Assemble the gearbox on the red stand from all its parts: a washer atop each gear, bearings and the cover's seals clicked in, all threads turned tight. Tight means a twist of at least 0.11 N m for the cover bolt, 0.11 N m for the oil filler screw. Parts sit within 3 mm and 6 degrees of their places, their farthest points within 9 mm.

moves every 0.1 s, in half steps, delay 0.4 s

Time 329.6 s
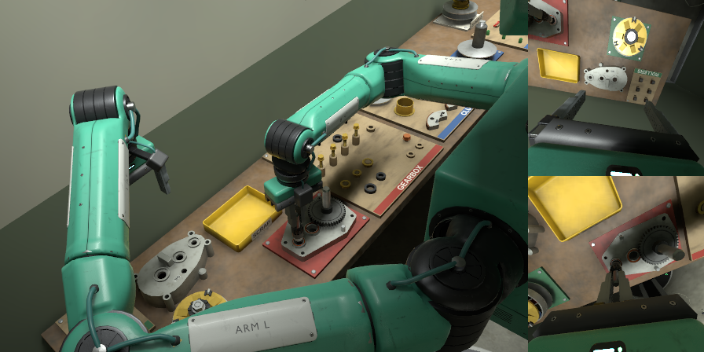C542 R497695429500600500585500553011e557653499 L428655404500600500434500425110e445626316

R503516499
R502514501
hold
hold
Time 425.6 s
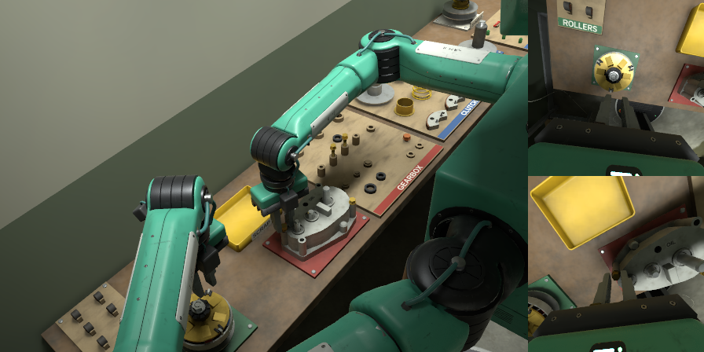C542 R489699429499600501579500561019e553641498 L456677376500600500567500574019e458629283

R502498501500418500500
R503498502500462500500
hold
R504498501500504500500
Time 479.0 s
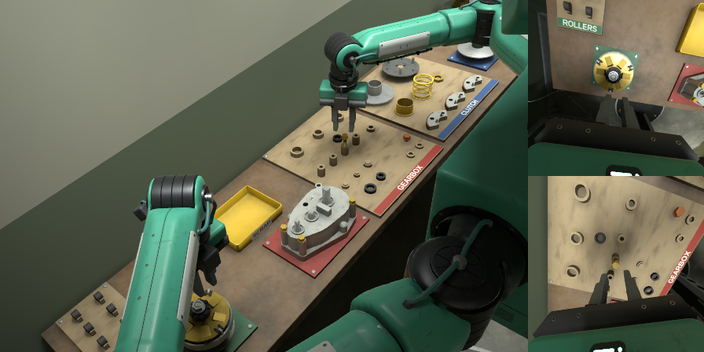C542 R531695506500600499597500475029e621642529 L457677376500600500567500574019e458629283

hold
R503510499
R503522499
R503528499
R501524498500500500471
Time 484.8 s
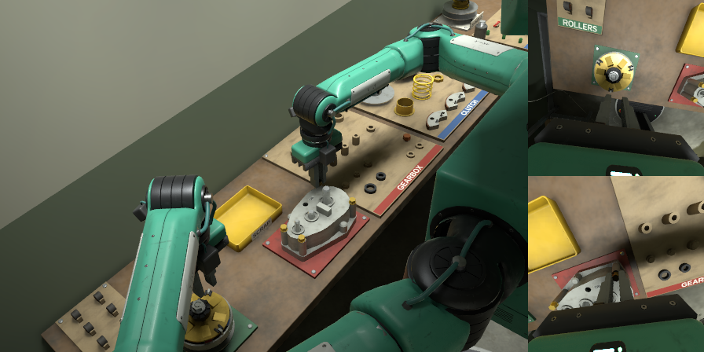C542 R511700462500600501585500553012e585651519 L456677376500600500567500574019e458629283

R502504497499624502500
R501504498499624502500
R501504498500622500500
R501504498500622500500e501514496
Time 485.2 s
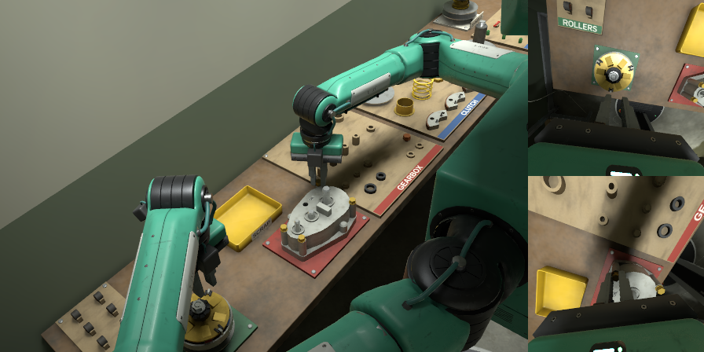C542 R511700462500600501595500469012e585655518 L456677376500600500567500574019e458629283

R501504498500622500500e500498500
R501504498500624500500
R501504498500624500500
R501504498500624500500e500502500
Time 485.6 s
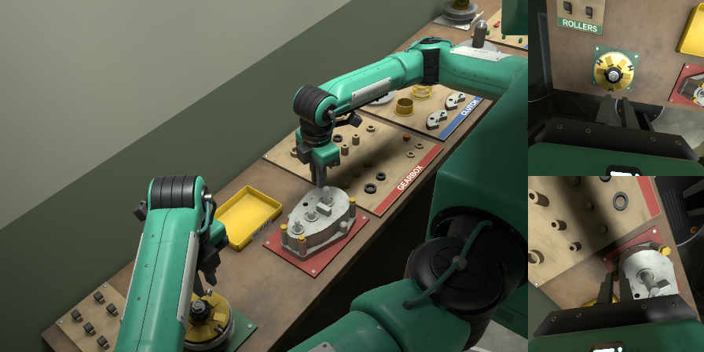C542 R511700462500600500527500404012e585660517 L457677376500600500567500574019e458629283

R501504498500624500500e499490504
R501504498500622500500
R501504498500624500500
R503504499500624500500e500498500
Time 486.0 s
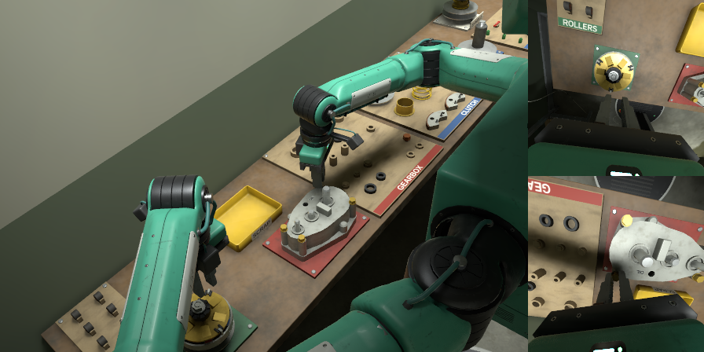C542 R511700462500600500453500412012e586660516 L456677376500600500567500574019e458629283

R503504499500616500500
R503504499500574500500
R503504499500530500500e498502499
hold
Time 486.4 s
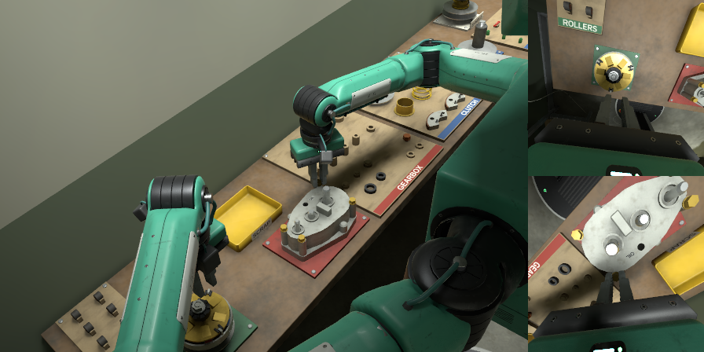C542 R511700462500600500402500479012e585661516 L456677376500600500567500574019e458629283

hold
R503498499
hold
hold
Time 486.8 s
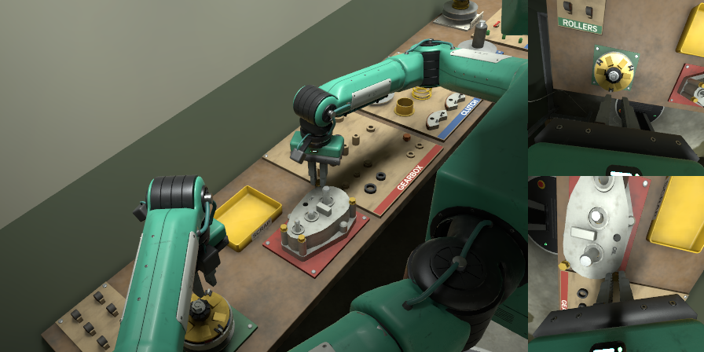C542 R511700462500600500406500533012e586660517 L456677376500600500567500574019e458629283

hold
R503498499500500500510
R503498499500500500507
hold
hold
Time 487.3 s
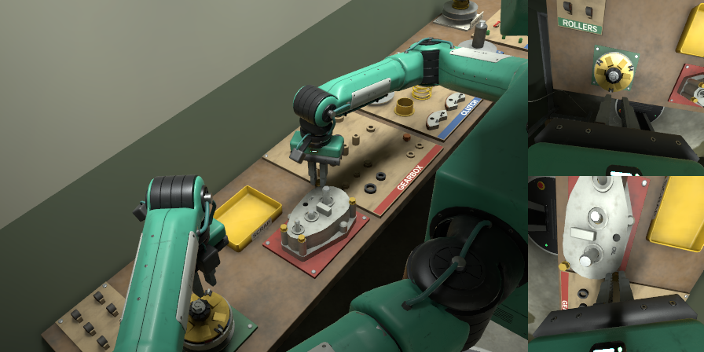C542 R511700462500600500406500534012e586659517 L456677376500600500567500574019e458629283

R502498501500496500500
R502498501500460500500
R502496501500414500500
R504494501500386500500
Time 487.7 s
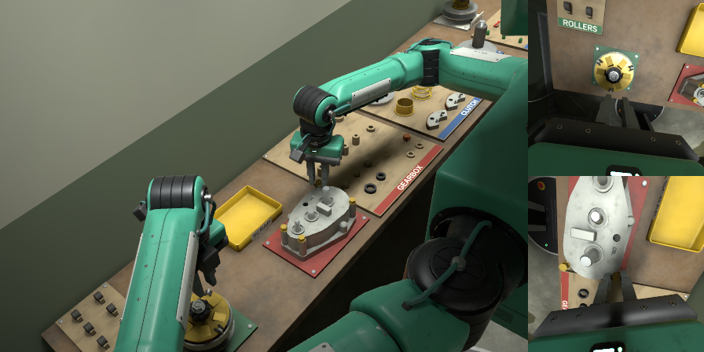C542 R511700462500600500406500534019e585659517 L456677376500600500567500574019e458629283

R504496501499380502500
R503498499499378502500
R502500501500378500500
R502498501500378500500
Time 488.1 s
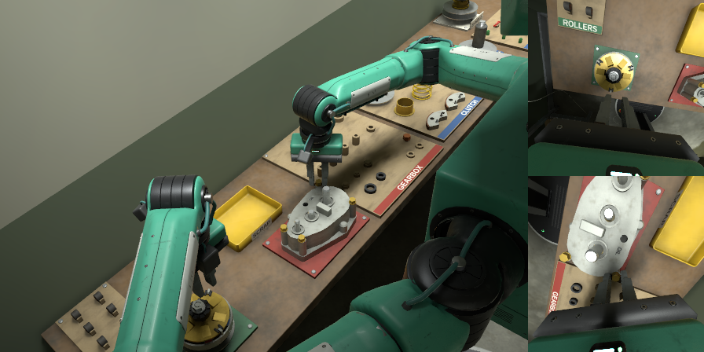C542 R511700462500600500400500505019e585658517 L456677376500600500567500574019e458629283

R503498499500378500500
R503498499499378502500
R504498501499378502500
R504498501500378500500
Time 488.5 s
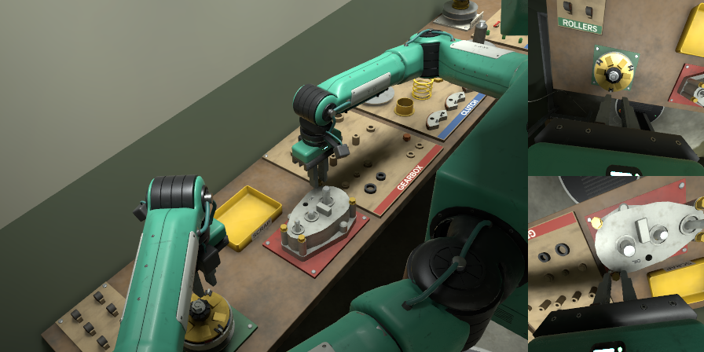C542 R511699462500600500431500428019e585654518 L456677376500600500567500574019e458629283

R503498499500378500500
R500498500499378502500
R502500501499380502500
R504498501500378500500
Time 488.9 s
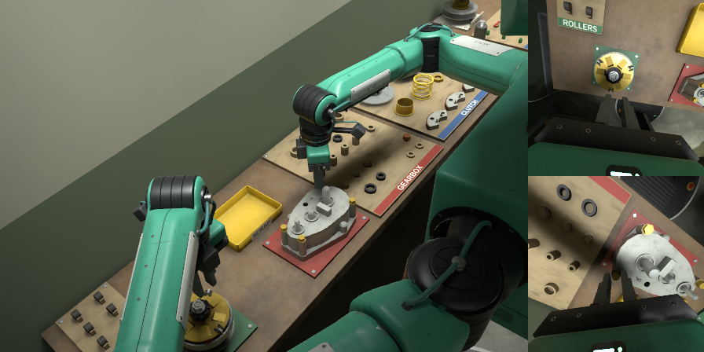C542 R511699462500600500511500401019e585650519 L456677376500600500567500574019e458629283

R503498499500378500500e498478503
R503498499500378500500
R502498501500378500500
R503498499500380500500
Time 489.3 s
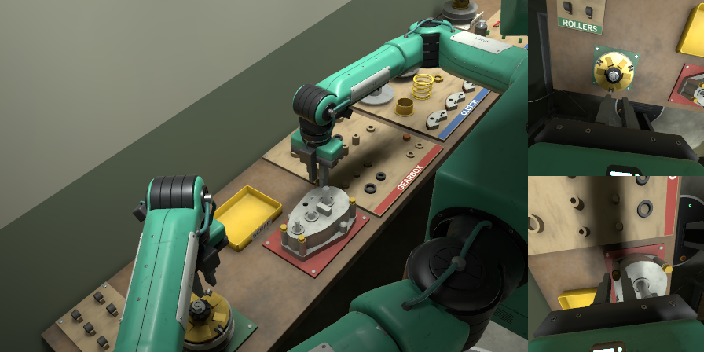C542 R511699462499600500583501445019e585648519 L456677376500600500567500574019e458629283

R503498499500378500500
R503498499498378499500
R503500499498378499500
R503500499499378502500
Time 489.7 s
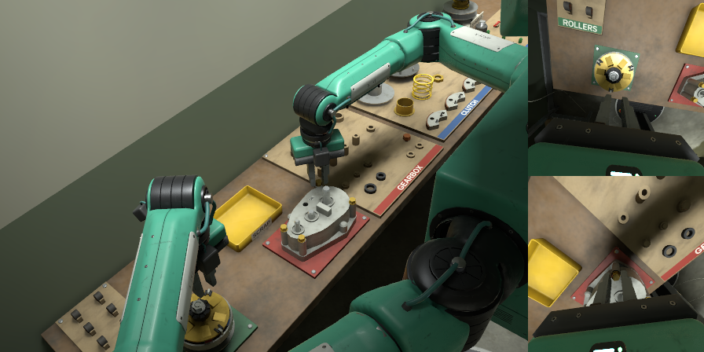C542 R511699462500600501596500529019e585644520 L456677376500600500567500574019e458630283

R503498499499380502481
R503498502500418500500
R503498499500464500500
hold
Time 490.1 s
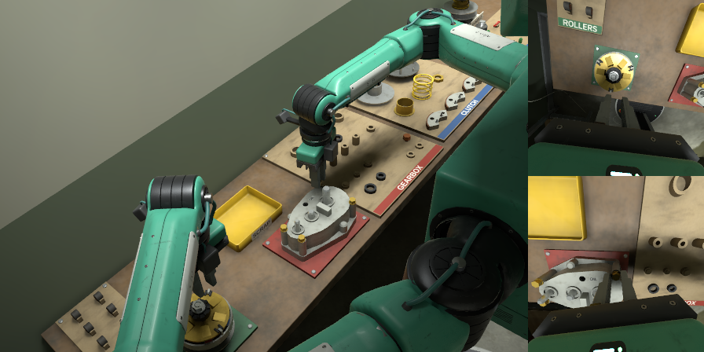C542 R511699462500600500540500592019e584642520 L456677376500600500567500574019e458630283

R503498499500502500500
R503498499500540500500
R503498499500586500500
R502498501500614500500
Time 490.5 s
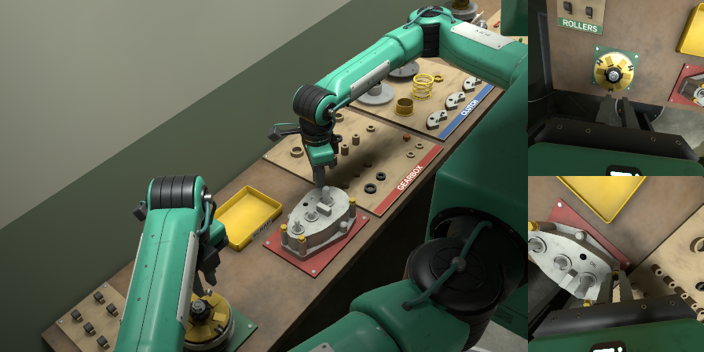C542 R511699462500600500482500598012e584641520 L456677376500600500567500574019e458630283

R502498501500622500500
R502498501502622501500e502502501
R502498501502622501500
R502498501500622500500
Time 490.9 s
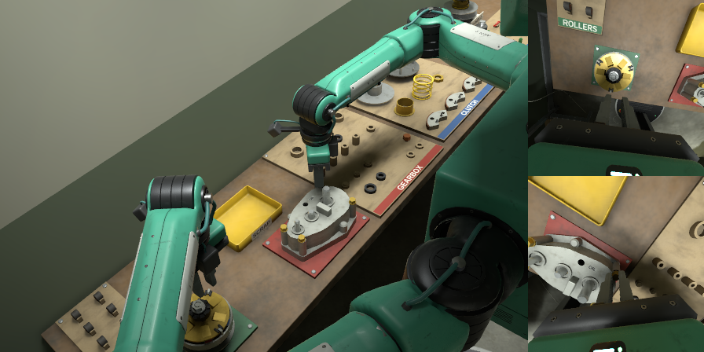C542 R511699462500600500511500599012e584642520 L456677376500600500567500574019e458630283

R502498501500622500500
R502498501500622500500
R502498501501622498500
R503498502501622498500
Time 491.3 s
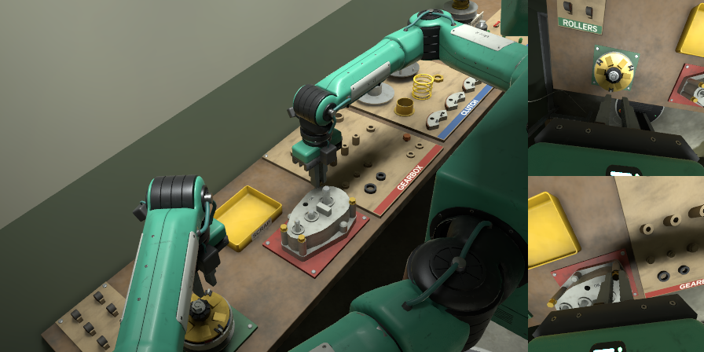C542 R511699462500600500583500556012e585643520 L456677375500600500567500574019e458630283

R503498502500622500500
R504498501502620501500
R504498501501622498500
R503498499500622500500
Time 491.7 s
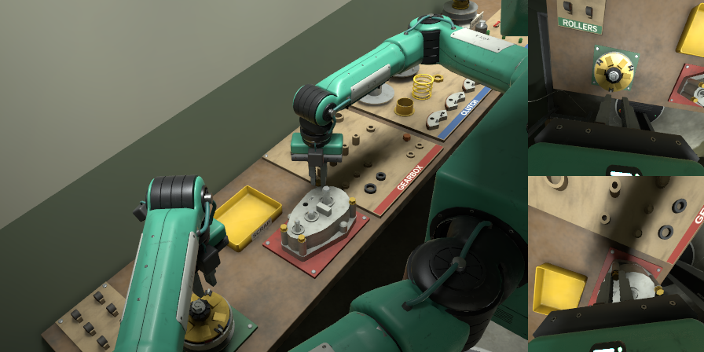C542 R511699462500600500596500473012e585646520 L456677376500600500567500574019e458630283

R503498499500622500500
R503498499500622500500
R503498499501620498500
R503498499501622498500
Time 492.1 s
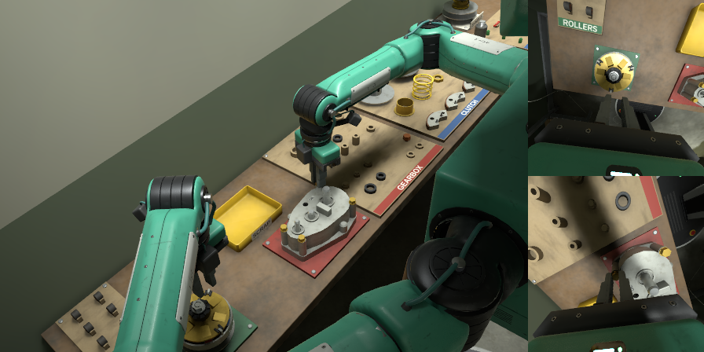C542 R511699462500600500541500409012e585649519 L456677376500600500567500574019e458630283

R503498499500622500500
R503498499500622500500
R503498499500622500500e501516496
R503498499500622500500
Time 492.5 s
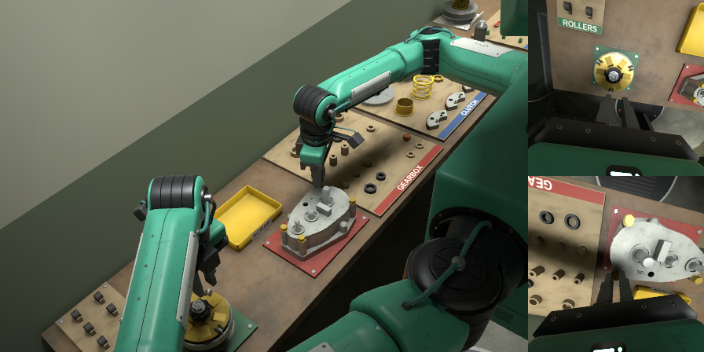C542 R511699462500600500456500410012e585653518 L456677376500600500567500574019e458630283

R503498499500618500500
R503498499500584500500
R503498499500536500500
hold
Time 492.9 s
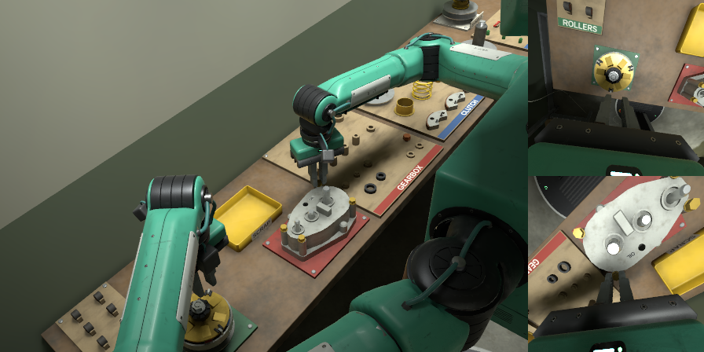C542 R511700462500600500403500476012e586657518 L456677376500600500567500574019e458629283

R503498499500500500500
R503498499500500500510
R503498499500500500507
hold
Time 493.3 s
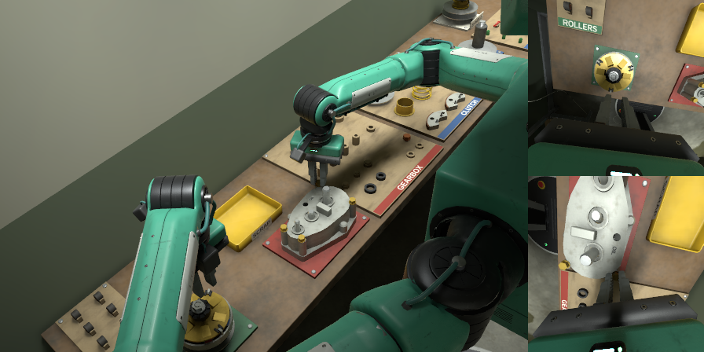C542 R511700462500600500406500534012e586660517 L456677376500600500567500574019e458629283

hold
R502498501500496500500
R502498501500460500500
R503498499500414500500
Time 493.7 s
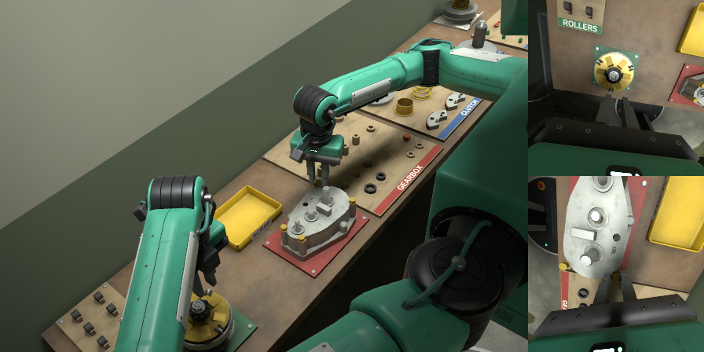C542 R511700462500600500406500534019e586660517 L456677375500600500567500574019e458629283

R503498499500388500500
R503498499500380500500
R503498502499378502500
R504500501499378502500
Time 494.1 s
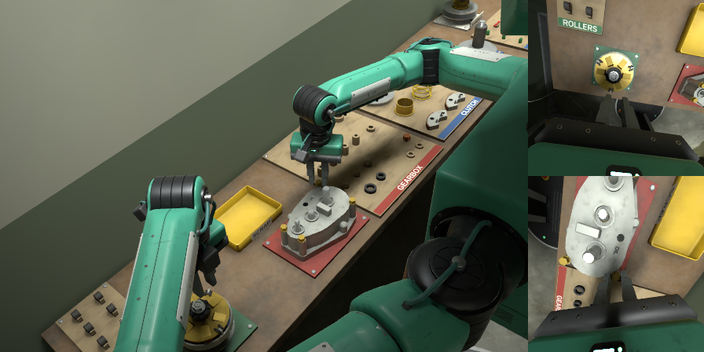C542 R511699462500600500401500515019e585659517 L456677376500600500567500574019e458629283

R504498501500378500500
R503498499500378500500
R501498498499378502500e498480503
R502498501499380502500
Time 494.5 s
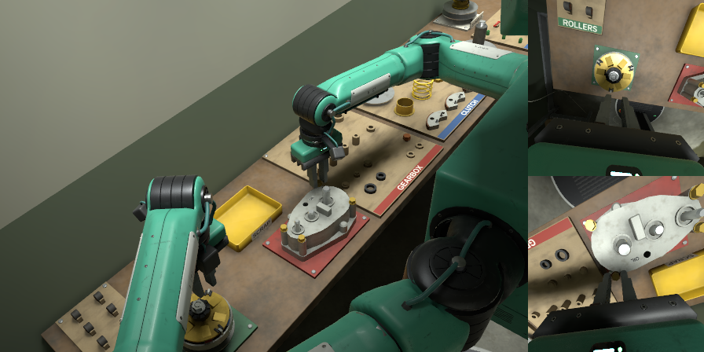C542 R511700462500600500424500435019e585655518 L456677376500600500567500574019e458629283

R503498502500378500500
R503498499500378500500
R503498499499378502500
R503498499499380502500
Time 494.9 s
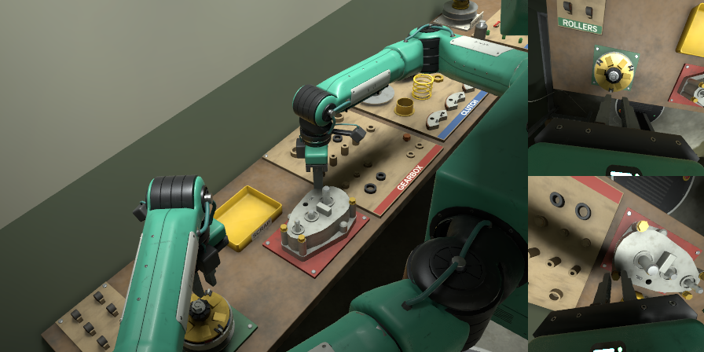C542 R511699462500600500500500400019e585651519 L456677376500600500567500574019e458629283

R503500499500378500500
R503500499500378500500
R503498499500378500500
R502498501499380502500
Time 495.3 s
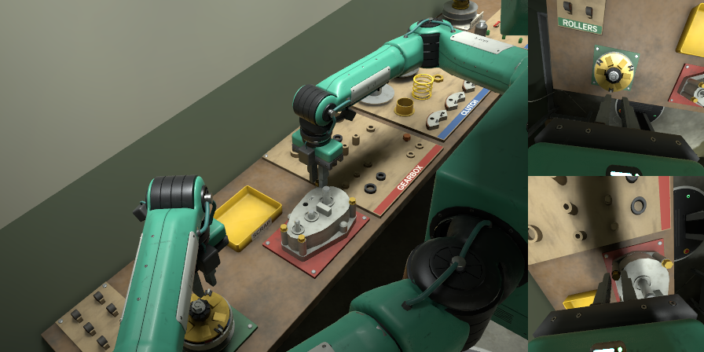C542 R511699462500600500577500436019e585648519 L456677376500600500567500574019e458629283

R503498499500378500500
R504498501500378500500e496484499
R503498499500378500500
R502498501500378500500
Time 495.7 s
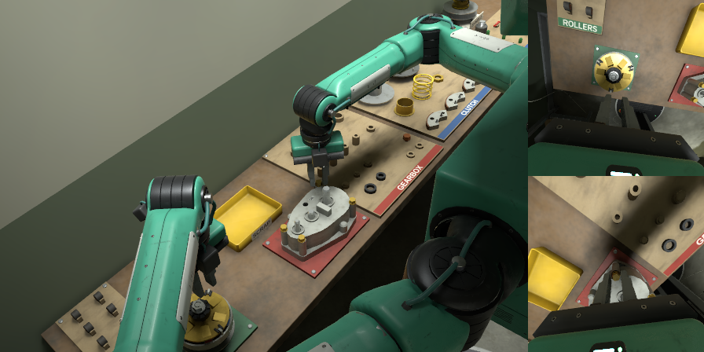C542 R511699462500600500598500518019e585645520 L456677376500600500567500574019e458629283

R503500499500378500500
R503498499499380502481
R503498499499418502500
R502498501500464500500
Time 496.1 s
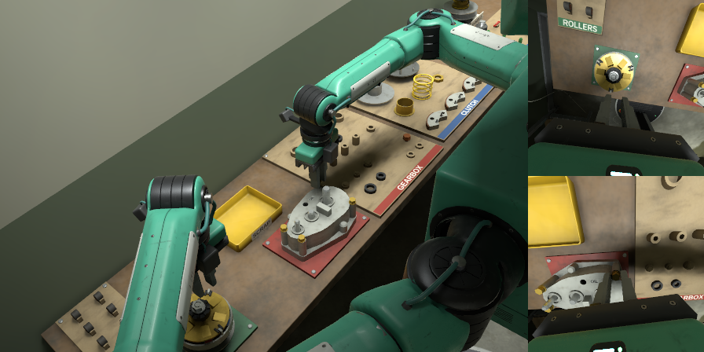C542 R511699462500600500550500587019e584642520 L456677376500600500567500574019e458629283

hold
R503498499500504500500
R503498499500540500500
R503498499500586500500
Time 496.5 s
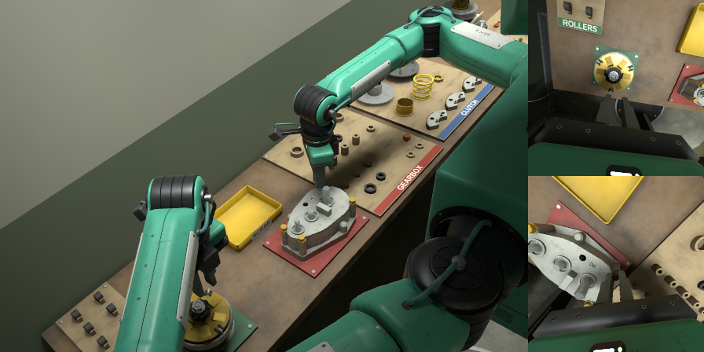C542 R511700462499600500483500599012e585641520 L456677376500600500567500574019e458629283

R503498499500614500500
R502498501500620500500e502504501
R502498501500622500500
R502498501500622500500
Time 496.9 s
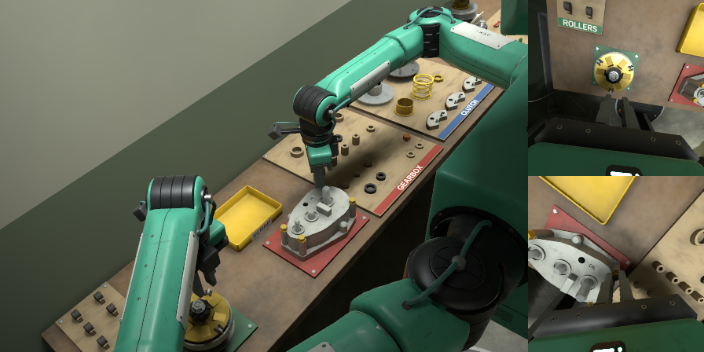C542 R511700462500600500500500600012e584641520 L456677376500600500567500574019e458629283

R502498501500622500500
R502498501500622500500
R502498501500622500500
R502498501500622500500
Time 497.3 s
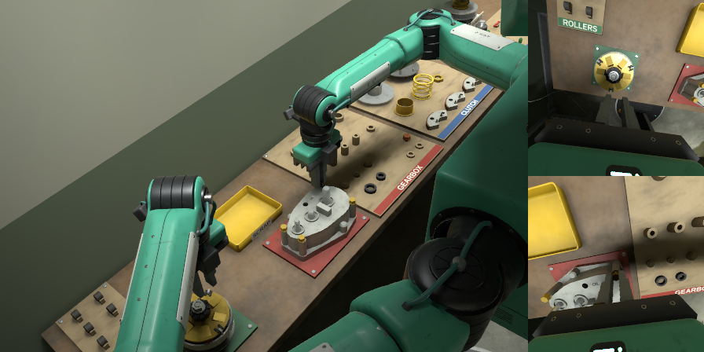C542 R511700462500600500576500565012e584642520 L456677375500600500567500574019e458630283

R503498502501622498500
R503498502501622498500
R504498501501622498500
R503498499502622501500
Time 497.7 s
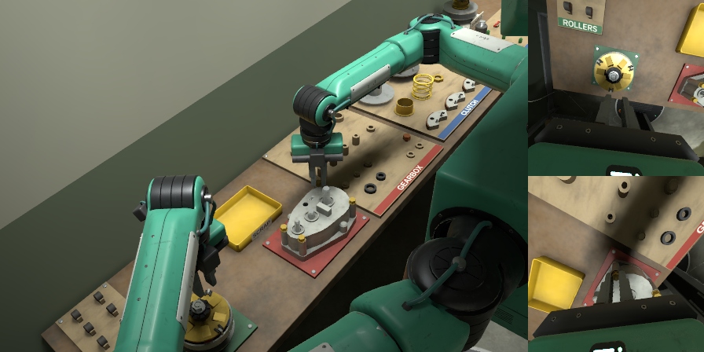C542 R511700462500600500599500483012e585645520 L456677376500600500567500574019e458630283

R503498499500620500500
R503498499501620498500
R503498499501622498500
R503498499500622500500
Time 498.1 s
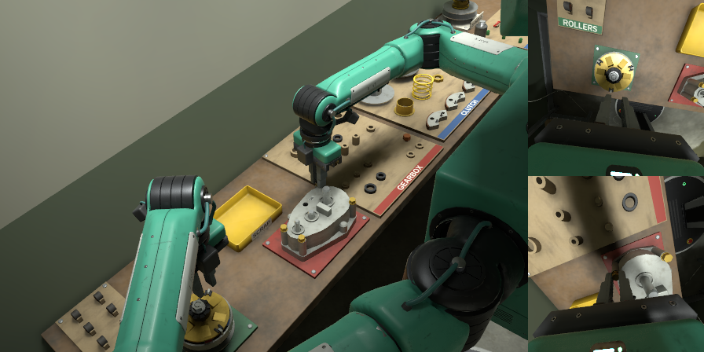C542 R511700462500600500550500413012e585648519 L456677375500600500567500574019e458630283

R503498499500622500500
R503498499500622500500e499510497
R503498499500622500500
R503498499500622500500
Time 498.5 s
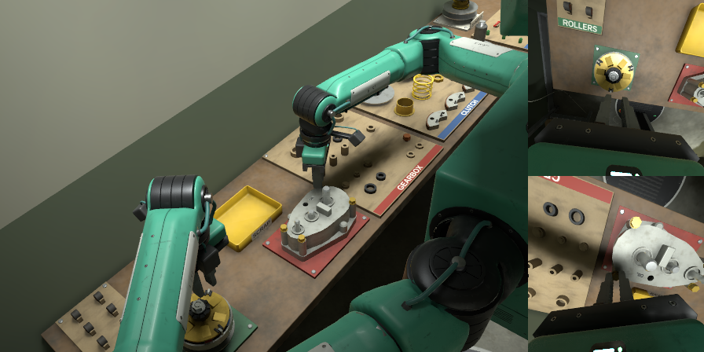C542 R511700462500600500466500406012e585652519 L456677376500600500567500574019e458630283

R503498499500622500500
R503498499500620500500
R503498499500582500500
R503498499500536500500
